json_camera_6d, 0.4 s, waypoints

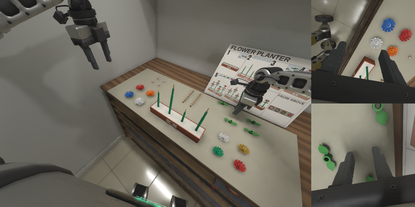R 427 35 548, 0 68 74, 63 -57 53, 32. L -207 -161 401, 0 68 74, 42 -67 61, 58. Base. Camera 468, 0 -68 -74
{"right": {"position": [0.427, 0.035, 0.548], "rotation": [-0.777, -0.464, 0.426, 0.629, -0.571, 0.528], "gripper": 0.032}, "left": {"position": [-0.207, -0.161, 0.401], "rotation": [-0.907, -0.307, 0.287, 0.421, -0.670, 0.611], "gripper": 0.058}, "base": [0.000, 0.000, 0.000]}

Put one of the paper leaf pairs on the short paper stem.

{"right": {"position": [0.402, -0.019, 0.583], "rotation": [-0.888, -0.340, 0.311, 0.461, -0.652, 0.602], "gripper": 0.032}, "left": {"position": [-0.207, -0.161, 0.401], "rotation": [-0.906, -0.308, 0.290, 0.423, -0.669, 0.611], "gripper": 0.058}, "base": [0.000, 0.000, 0.000]}
